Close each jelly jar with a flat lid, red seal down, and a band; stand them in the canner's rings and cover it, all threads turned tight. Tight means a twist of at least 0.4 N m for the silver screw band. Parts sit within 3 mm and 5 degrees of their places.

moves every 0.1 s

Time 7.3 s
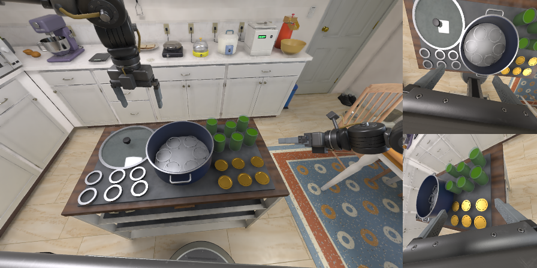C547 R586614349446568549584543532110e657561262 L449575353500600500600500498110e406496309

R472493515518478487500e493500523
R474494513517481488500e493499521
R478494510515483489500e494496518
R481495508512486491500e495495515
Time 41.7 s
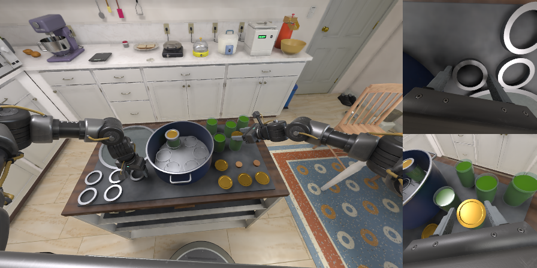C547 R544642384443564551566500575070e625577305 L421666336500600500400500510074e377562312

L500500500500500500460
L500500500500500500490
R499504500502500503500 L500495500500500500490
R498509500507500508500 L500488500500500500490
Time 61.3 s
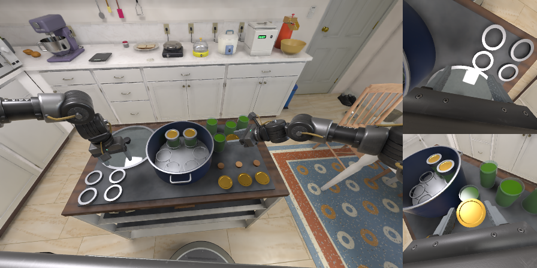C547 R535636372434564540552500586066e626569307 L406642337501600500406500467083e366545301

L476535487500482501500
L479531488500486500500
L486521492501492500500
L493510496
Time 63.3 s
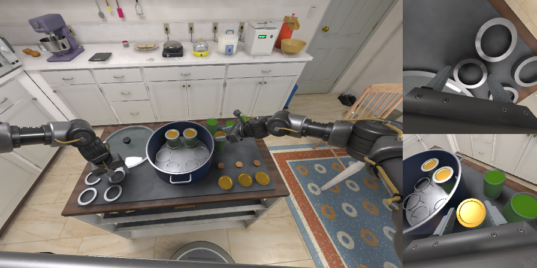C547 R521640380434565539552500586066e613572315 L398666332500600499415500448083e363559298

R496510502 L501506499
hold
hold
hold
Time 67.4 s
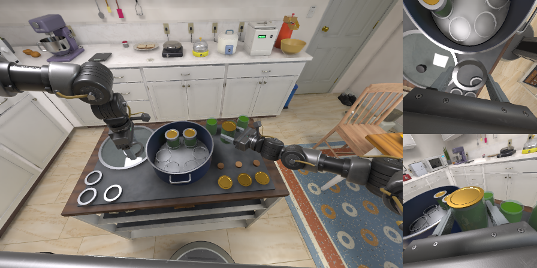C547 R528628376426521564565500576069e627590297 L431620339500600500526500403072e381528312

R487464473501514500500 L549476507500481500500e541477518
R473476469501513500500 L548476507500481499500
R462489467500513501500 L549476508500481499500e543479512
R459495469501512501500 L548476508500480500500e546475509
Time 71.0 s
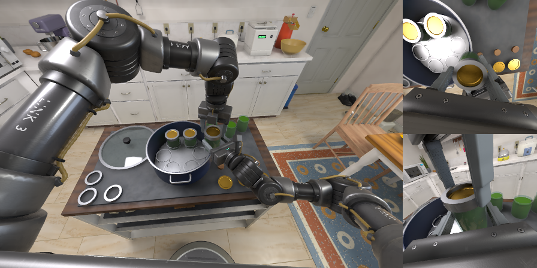C547 R509618356450521584586500551069e609612295 L510608353500600500596500472072e458521325

R500498499500499500500 L501504500500504500500
R499497499501493500500 L500504499500523500500e503494497
R498497499501485500500 L500502500500543500500e504488494
R498496498501481500500 L500501499500555500500
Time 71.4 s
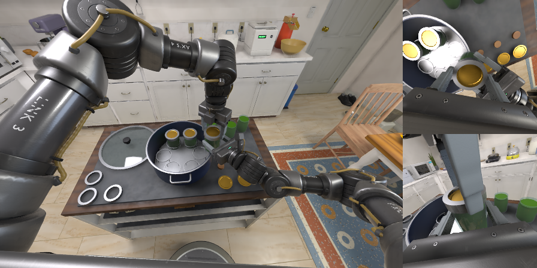C547 R508618356440521577579500562069e615605297 L510609353500600500578500437072e458519324

R499497498501480500500 L501502499500558501500
R499497498501480500500 L501502499500558501500e508487492
R499496498500481500500 L500501499500558500500
R499496497500481500500 L500501498499559500500e505493495
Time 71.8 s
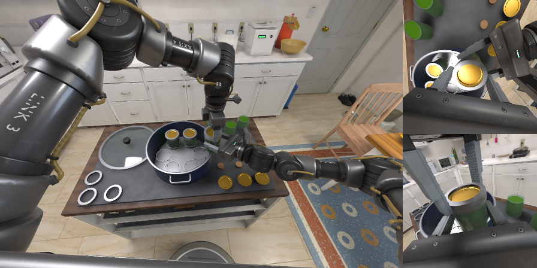C547 R508618355421521557559500581069e623592300 L510609353501600500508500400072e460514321

R499496497500481500500 L500501499500559501500e503498498
R499497498501481501500 L500501499500558501500e502500499
R499497499501481501500 L500501500500558500500e502500500
R499498498500481500500 L500502499499558500500e501502501
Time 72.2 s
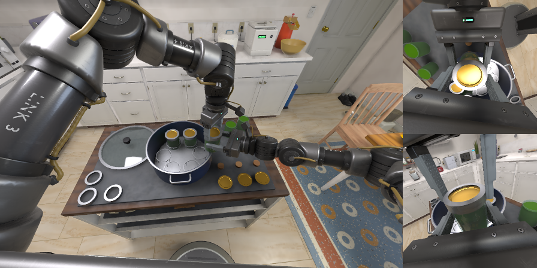C547 R507618354408521533534500594069e625584302 L510609353500600500433500426072e461513321

R499497498500481500500 L500500499499558500500e500502501
R499497497500481500500 L499501499500558500500
R499497498501481500500 L500501499500558500500e501501500
R500497498501481501500 L500501499500558501500e500502501
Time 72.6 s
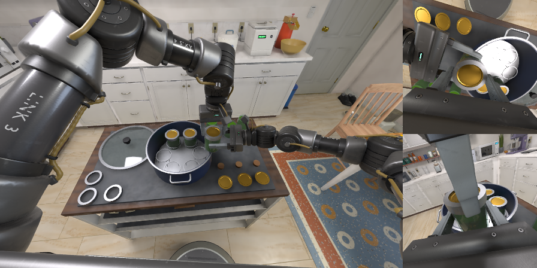C547 R507617353403521507507500600069e622579307 L511609354500600501400500499072e461512321

R500498497500481501500 L500501499499558501500e501503501
R500498498500482500500 L499501499499558500500e500500500
R499498498500481500500 L499501499499558500500e499502501
R499497498500481500500 L498500499500558500500e499501501
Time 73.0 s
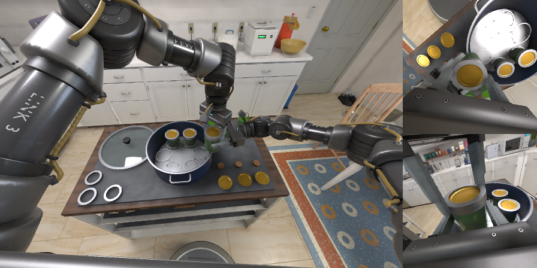C547 R507617353404521481480500598069e614575314 L511609353500600500431500572072e461513321

R500498497500481500500 L499501499499557500500e500500500
R500498497500482500500 L499501499499557500500e501500500
R501498497500481500500 L499501499500558501500e501502501
R501498498500481500500 L499500499500558501500e499502501
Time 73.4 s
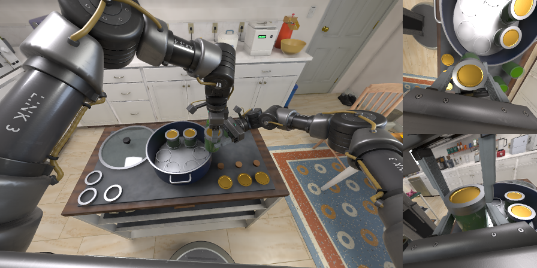C547 R508617352413521456455500589069e601571321 L511609353500600500505500600072e461513321

R501498498500481500500 L499501500500558500500e500500500
R500498498499481500500 L498501499499557500500e500501500
R501498497500481500500 L499500499500557500500
R501498497500481500500 L499500499500557500500
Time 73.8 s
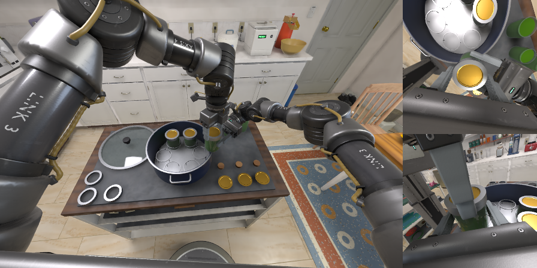C547 R508617351427521435433499574069e584568327 L511609353501600500575500566072e462512320

R501497498500482500500 L499500499500554501500
R501498498499488500500 L499500499500536501500
hold
hold
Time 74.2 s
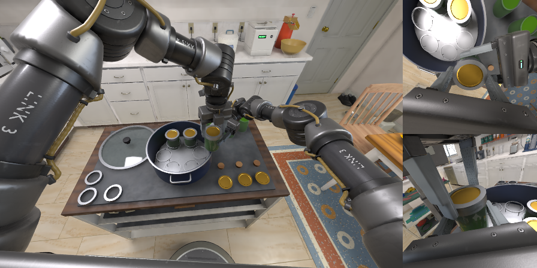C547 R508617351435521427425500566069e572570328 L511609354500600500595500532072e464509318

R502498497
hold
hold
R500499498500497500523
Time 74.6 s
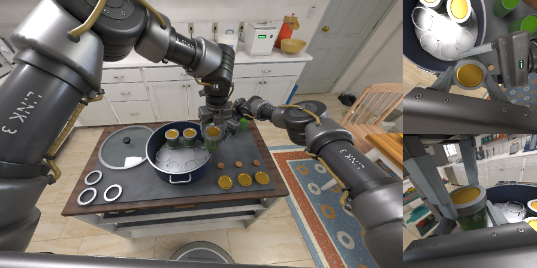C547 R508617351435521427425500566069e572570328 L510609353500600500595500532072e464509318

hold
hold
hold
hold
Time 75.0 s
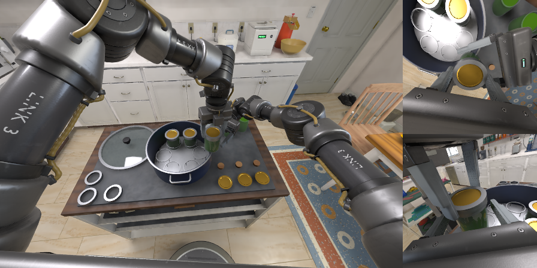C547 R509616351437521425424500564092e571570328 L510610353500600500596500529072e464509318

hold
R504500504
R513500514
R522501520501503499500 L494498500500497500500
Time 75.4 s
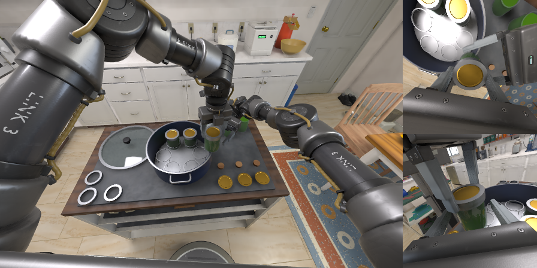C547 R512617355437521425423500564092e568572328 L510609353500600500595500530072e464509318

R528504520502509498500 L482498502500491500500
R531507514503514496500 L473498503500486500500
R529510502504515495500 L470498502500484500500
R527512492504515495500 L471496502500483500500
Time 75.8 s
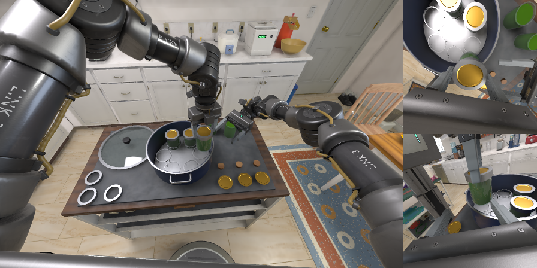C547 R522619359427527437434501576092e581569327 L501610354500600500589500545072e456508320

R527514485504517495500 L469496502500483500500
R529516483504518494500 L465497503500481500500
R530516482504519493500 L463498503500480500500
R530517481504519493500 L463498504500480500500e462506507
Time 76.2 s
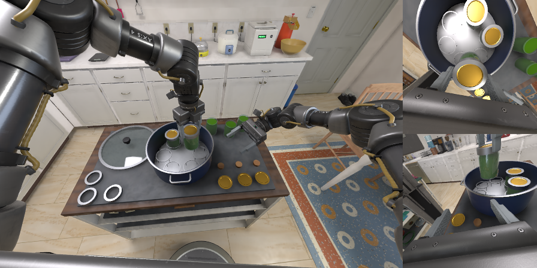C547 R535627353416537461458501591092e609562319 L486609356500600500572500569072e443508322

R529516481503519493500e554494466 L464498504500481500500e461509507
R530517482502519493500e549498463 L463498503500481500500
R530517482502518492500 L464498503500481500500
R530517482501518492500 L464497503500480500500
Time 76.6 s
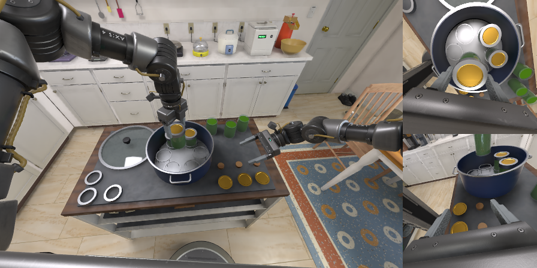C547 R546633346413546482480500598092e629560305 L473609357500600500554500584072e428510323

R530517482501519492500 L464497503500480500500
R530518482500519493500 L464499503500480500500e468506498
R529518483500519493500 L466504503500481500500e467514500
R529519484499519493500 L467510504500481500500
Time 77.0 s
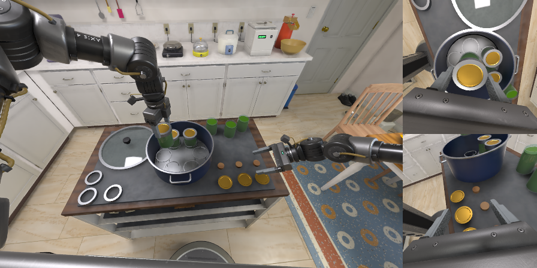C547 R559641339418556509511500599092e643561291 L457611358500600500524500597072e414514322

R527522485499519492500 L473519503500480500500
R525524486498517493500 L481525502500480501500
R520527488498514494500e510515477 L490531500500481501500
R514526492499511496500e505517485 L497533500500481500500
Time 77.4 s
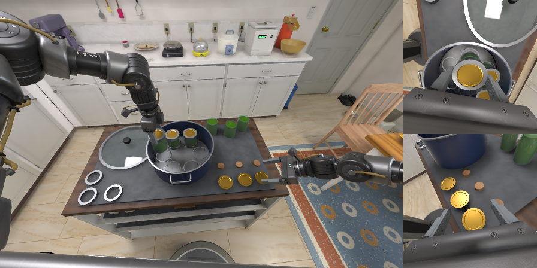C547 R568650335426563524531500595092e650564279 L450620359500600500500500600072e408522324

R507518496 L500532500500484500500
R502506499500502499500 L500527500500489500500
L500516500501494500500
hold
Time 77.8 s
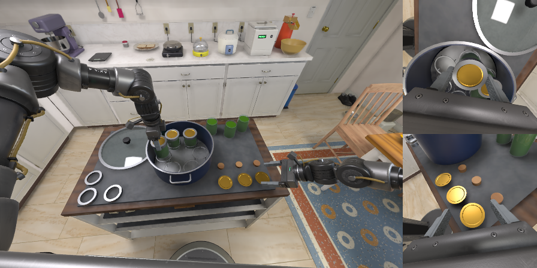C547 R570654333429565528536500593092e650567277 L450632359500600500482500598072e408531326

L500497498500500500500
R500500499
hold
hold
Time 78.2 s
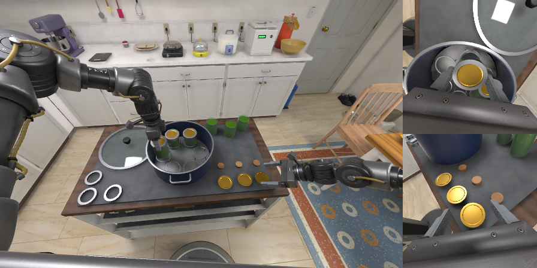C547 R570654334429565528536500593092e650567278 L449632359500600500483500598072e408531326

hold
R500500500
R500500500
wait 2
R500508500500500500488 L501506500500492500500
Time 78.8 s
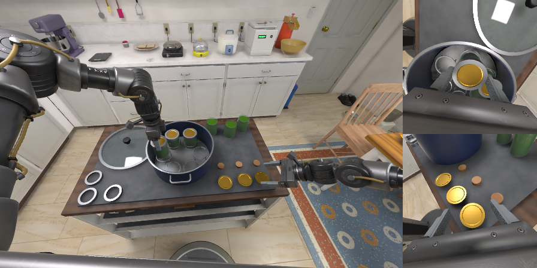C547 R570655334429565528536500593092e650567278 L449632359500600500483500598072e408531326

R499516499 L502513500500485500500
R499519499 L502518500500481500500
R500515500 L501517500501482500500
R500509499 L500516499500487500500
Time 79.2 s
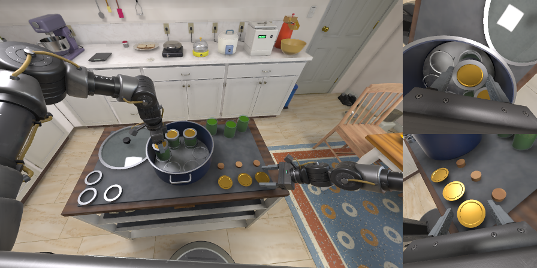C547 R569661334429565527536500593080e648571279 L450639359500600500460500592072e408537327

R500503499 L499514499500493499500
L500508499
hold
hold
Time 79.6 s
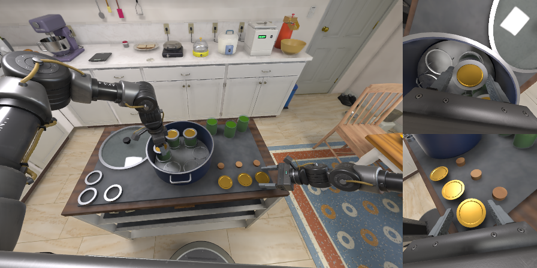C547 R569662334429565528536500593080e648571280 L450643359501600500455500589072e408541328

hold
hold
R500500500500500501484 L500500500500500500511
hold
hold
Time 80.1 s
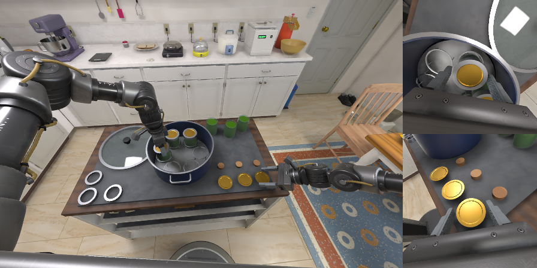C547 R570662334428564528536500593073e648572280 L450643359501600500455500589081e408541328

hold
R500499500500500500496
hold
R499495502 L499496499500499500500
R498488505 L499487499500497500500
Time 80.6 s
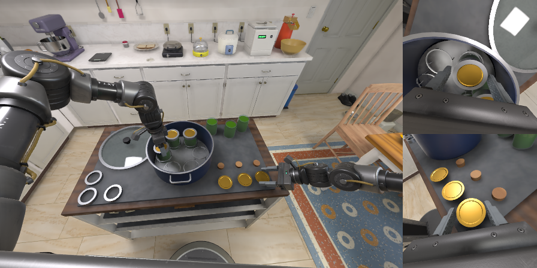C547 R569661334428564528536500593066e648571280 L450642359501600500454500589083e408541328

R496478512500502500500 L497478497500492500500
R494470521500506500500 L494472494500486500500
R491467529500509500500 L488473489500482500500
R488467536500511500500e495486514 L482478484500480500500e478484489
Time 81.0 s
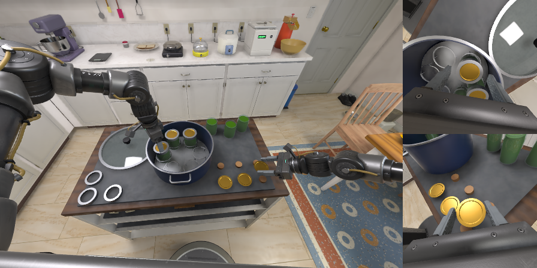C547 R567651342430564533543500590066e648567281 L447633357501600500440500580083e402535325

R486471540500512500500 L477487480500480500500
R486475544500513499500 L475494478500481500500
R486482546500513499500 L475499477499481500500
R486486548500513500500 L475500477499481500500
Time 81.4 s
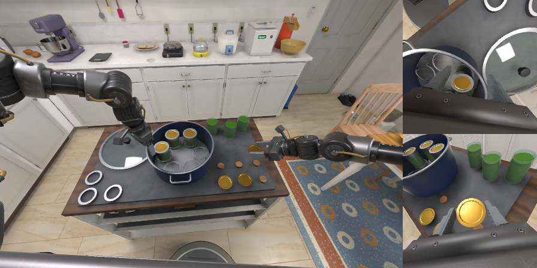C547 R560640362438564545559500580066e643564290 L437629347501600500418500557083e391532320

R486492548500512500500 L475500477500480500500
R485493549501512500500 L475500477500480500500
R485494548501512500500e472500531 L475501477499481500500
R486494548500513500500 L475501477499481500500
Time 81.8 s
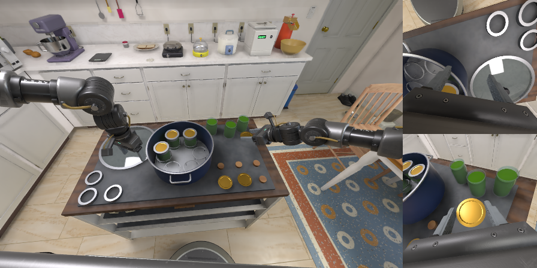C547 R554638381447564555572501569066e633565302 L427630337501600500405501532083e380534312

R487494543500511500500 L475504477500481500500
R489495535500507500500 L475507477500480501500
R493497522 L477511478500481501500
R497498510 L479515479500481500500
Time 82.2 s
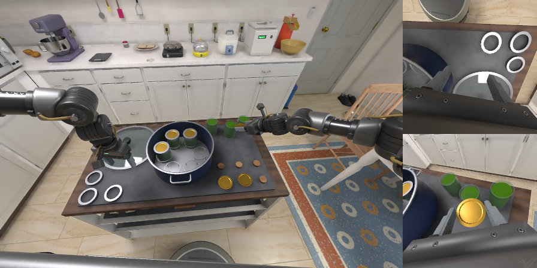C547 R550636394452564559578501563066e623565310 L417633328500600501400500505083e370537304

L480519481500481500500
L481522482499480500500e485513486
L483524484499480500500
L483525484500481500500
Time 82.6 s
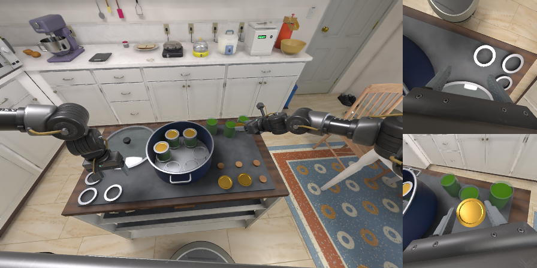C547 R550636394451564559578501563066e622564311 L410642321500600500403500477083e363542298

L483525485500481500500e484524483
R500500500 L483525484500481500500e484526482
L484524485500482500500e486521483
L485523486501485500500e490514485
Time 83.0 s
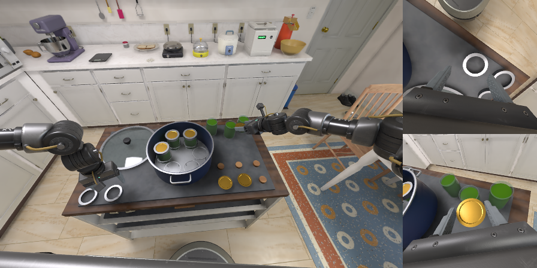C547 R550636394451564559578501563066e623565311 L403653314500600500412500453083e358552291

L489517489500490500500
L494508494500495500500
hold
hold
hold
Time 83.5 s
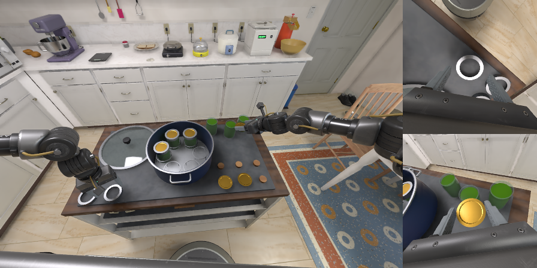C547 R550636394451564559578501563066e622564311 L401655312500600500415500447083e355554288

hold
R492502509 L500508500
R484504520 L500515500
R477506529500501499500 L500521500
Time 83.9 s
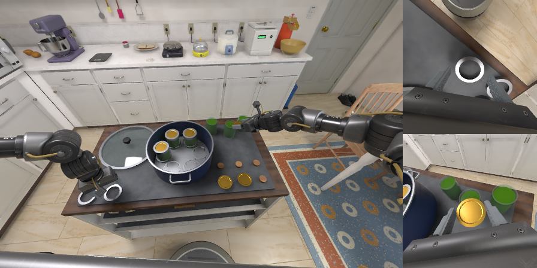C547 R546636398451564559578501563066e618565314 L401658312500600500415500447083e355555289

R475507532 L500521501
R481511524 L500519500
R490514512 L500513500
R498510503 L501506499
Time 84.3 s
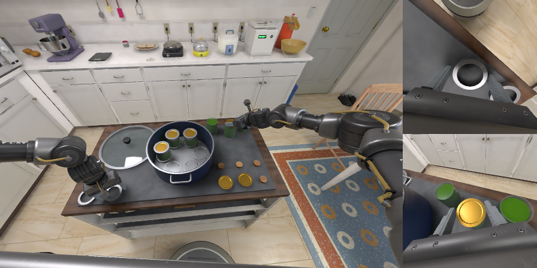C547 R539642407453565560578500562066e607569319 L401666312500600500415500447083e358560290

hold
R501500500
hold
hold
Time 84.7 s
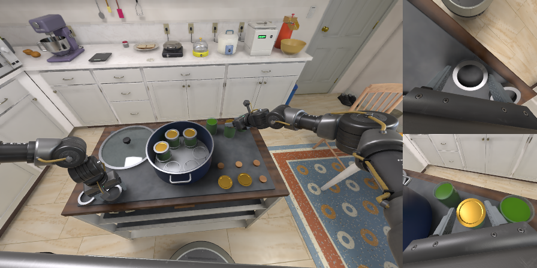C547 R539642407452565560578500562066e606570320 L401666312500600500415500447083e357560290

R500500500500500500515 L500500500500500500460
L500500500500500500460
L500500500500500500460
L500500500500500500460
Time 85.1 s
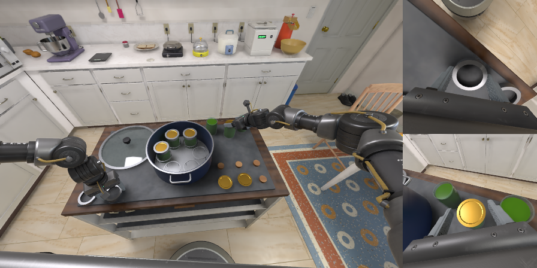C547 R539642408452564560578500562081e606570320 L401666312500600500415500447073e357560290

L500500500500500500490
L500500500500500500490
R500503500503500502500 L500495500500500500490
R499508501508500506500 L500486500
R500514500512500510500 L502476500500497500500
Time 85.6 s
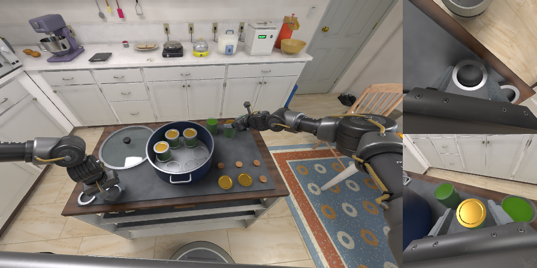C547 R539643408450560563578500562081e607573318 L401664312500600500415500447072e357559290

R500514501514500511500 L504468500500491500500
R500515501514500511500 L506464502500486500500
R499514501514500511500 L509464503500483500500e502480503
R499514501514500510500 L512466504499482500500e507480509
